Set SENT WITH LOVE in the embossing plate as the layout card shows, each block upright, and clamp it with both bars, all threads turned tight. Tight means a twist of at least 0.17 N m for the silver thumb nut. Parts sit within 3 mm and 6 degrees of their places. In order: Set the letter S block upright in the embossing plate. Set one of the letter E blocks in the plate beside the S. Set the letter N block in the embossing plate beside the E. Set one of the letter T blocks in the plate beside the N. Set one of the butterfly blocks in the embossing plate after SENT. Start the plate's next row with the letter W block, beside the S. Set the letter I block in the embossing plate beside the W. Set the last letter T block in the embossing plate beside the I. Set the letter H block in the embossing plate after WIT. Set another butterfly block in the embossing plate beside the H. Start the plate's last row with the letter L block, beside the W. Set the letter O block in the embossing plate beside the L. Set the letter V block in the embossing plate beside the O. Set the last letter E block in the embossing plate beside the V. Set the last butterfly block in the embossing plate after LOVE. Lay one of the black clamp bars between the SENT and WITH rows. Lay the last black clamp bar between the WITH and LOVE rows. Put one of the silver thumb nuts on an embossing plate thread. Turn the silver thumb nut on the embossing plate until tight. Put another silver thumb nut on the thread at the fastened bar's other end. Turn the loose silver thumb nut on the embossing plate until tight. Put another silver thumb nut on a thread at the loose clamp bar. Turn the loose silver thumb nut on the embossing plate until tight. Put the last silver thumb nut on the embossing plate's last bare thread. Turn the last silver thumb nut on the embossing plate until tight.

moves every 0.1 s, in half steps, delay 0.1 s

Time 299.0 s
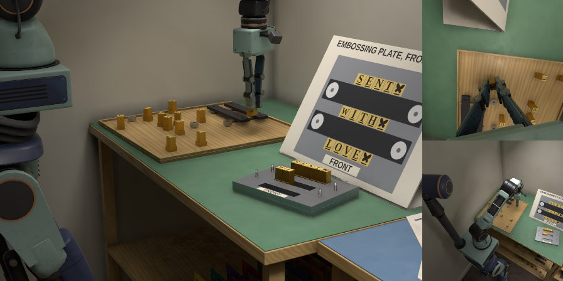C516 R527596676501600500437500423015e474474629

R518492386501504502500
R519498375500504500500
R519500377498504501500
R519500375498504501500
R519500375500504500500
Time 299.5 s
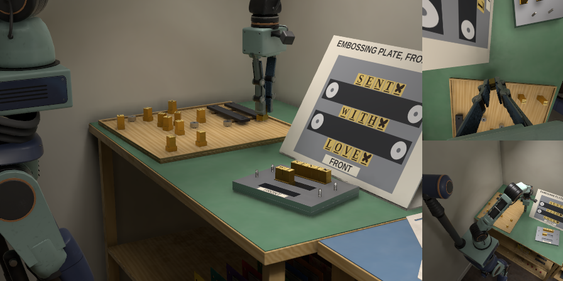C516 R532593647500600500434500425015e472469612

R517500376500504500500
R519500375498504501500
R519500377498504501500
R519500377500504500500
R519498377500504500500
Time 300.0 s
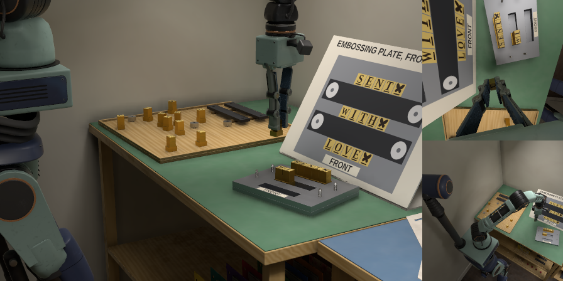C516 R537594613500600500431500428015e471470594

R519500377499506498500
R519502382
R516508393500504500500
R512526424
R507542453497502499500
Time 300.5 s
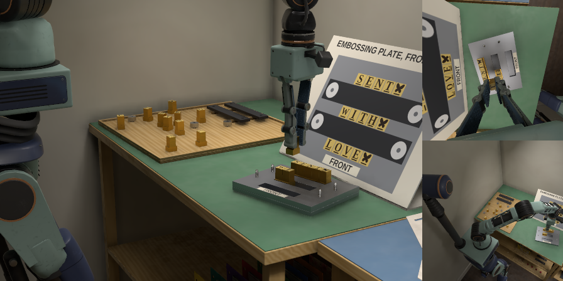C516 R542594581500600501428500430015e469476579

R503546478
R502536495
R501526502
R501512502
hold
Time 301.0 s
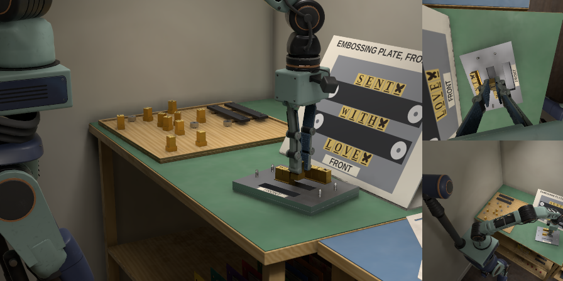C516 R544604574500600500428500431015e472483576

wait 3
R500500500
hold
hold
R498504501
R494508502
R494510502
R498508501
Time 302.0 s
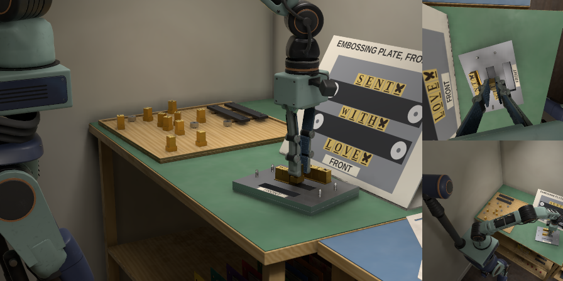C516 R543606575500600500428500431015e473483576

R500510500
R500514500
R499512503
R499508503
R499504503
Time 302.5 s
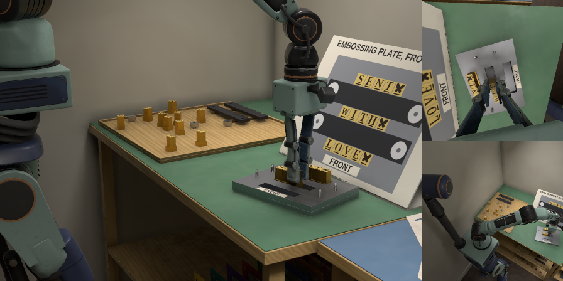C516 R543609575500600500428500431015e474485576

hold
hold
R500502500500500500510
R500502500500500500509
hold
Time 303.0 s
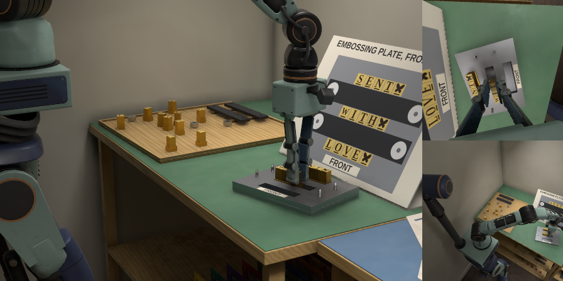C516 R543610575500600499428500431021e474485576

hold
hold
hold
R500486500
R499470503
R493452511500506500500
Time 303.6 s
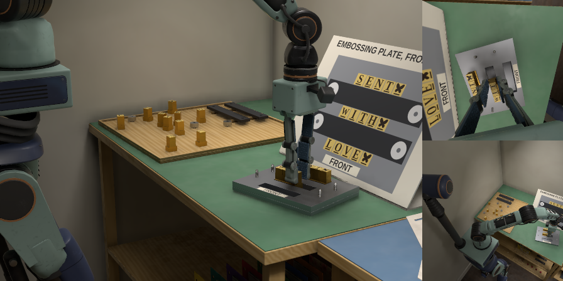C516 R543608575500600499428500431025e473484576

R486442522500516500508
R469454553500534500500
R450476583500554500500
R438492603500566500500
R435496607501568502500
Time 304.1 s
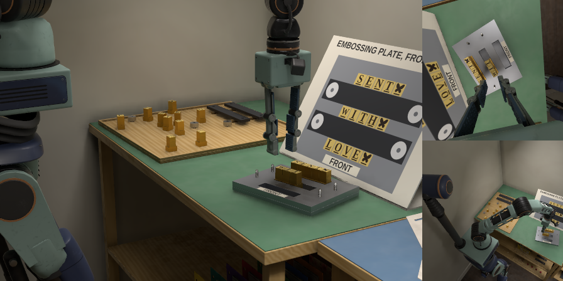C516 R534597589501600499410501457033e468471584

R432498610501570502500
R432500610501572502500
R432500612501574502500
R434498609499572503500
R434498609499570503500
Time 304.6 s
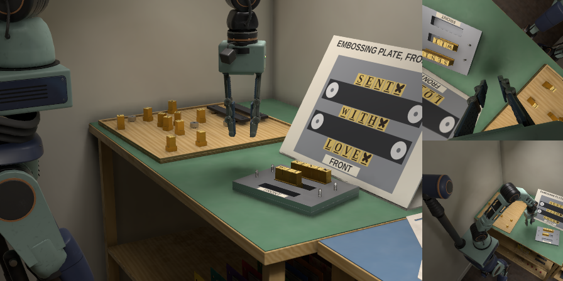C516 R516597619501600500402501522033e463459606

R434500611500572500500
R434500609500572500500
R435500607500570500500
R436500609501570502500
R434500611501572502500
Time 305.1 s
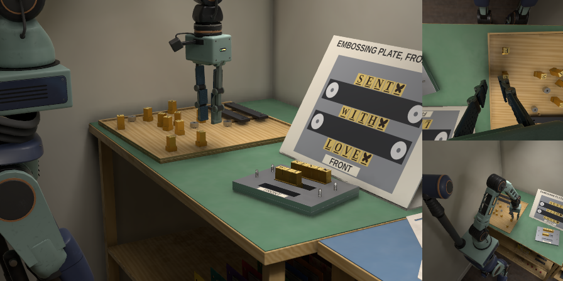C516 R497597649501600500437501578033e454453630

R436500609500572500500
R432500612500572500500
R432500612500570500500
R434500611500570500500
R436504609502570499500
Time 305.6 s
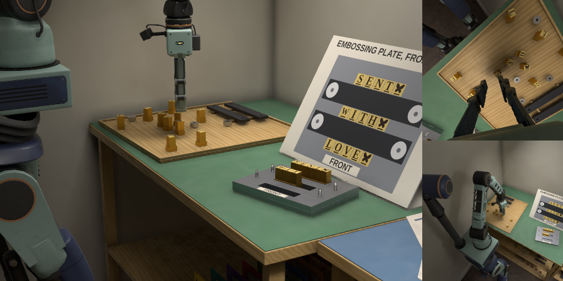C516 R479597679500600499499501600033e440453652

R440506603502566499500
R453514579500552500500
R468520555500536500500
R484518529502518499500
R495510510502506499500
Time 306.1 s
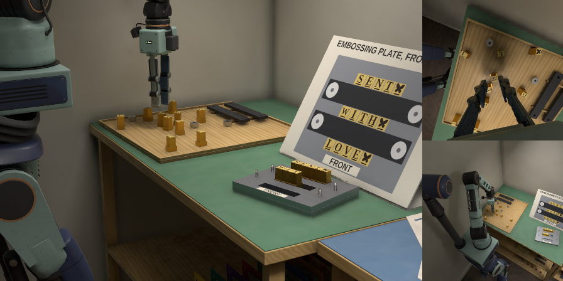C516 R466601701500600499545501589033e428458668

hold
hold
hold
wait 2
R500510500500502500500
R500522500
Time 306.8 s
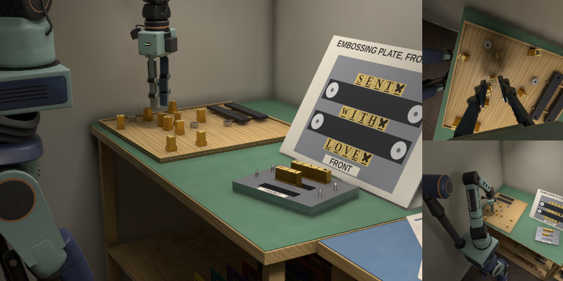C516 R466601701500600500546500589033e428459669

R500532500
R500534500
R500528500
R500520500
hold
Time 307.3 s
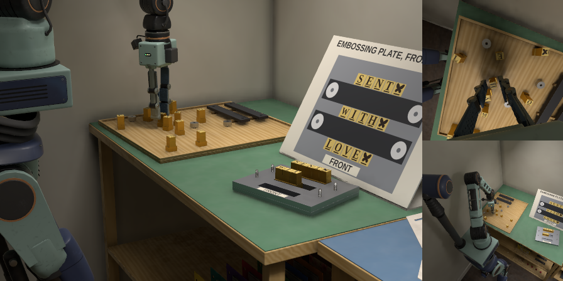C516 R466609701500600500547500588033e431464672

hold
R499500498500500500468
hold
hold
hold
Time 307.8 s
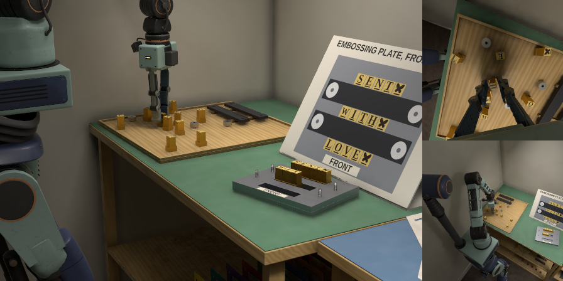C516 R466610701500600500547500588023e431464673

hold
hold
hold
hold
R500486500
R500470500
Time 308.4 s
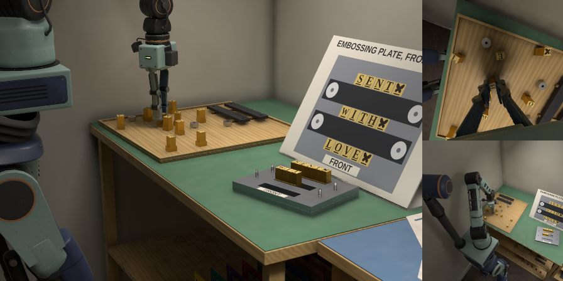C516 R466610701500600500547500588015e431464673

R502444499
R504426494500496500500
R518436471501480502500
R535460442501464502500
R552482417501450502500
